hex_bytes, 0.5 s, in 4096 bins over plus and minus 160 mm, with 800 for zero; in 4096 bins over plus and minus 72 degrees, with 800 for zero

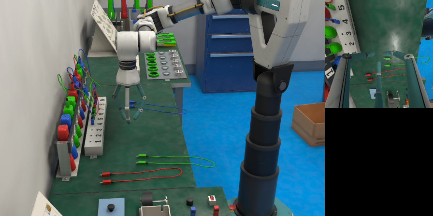R -123 731 1349, -1 100 1, 85 1 -52, 30, tips 0 -21 199, 18 10 199, -18 10 200. Base. Camera 863, 0 45 89, 100 0 0

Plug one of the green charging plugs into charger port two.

756A8F9DB8077FCBEED4B800800800800800800800800800800800800
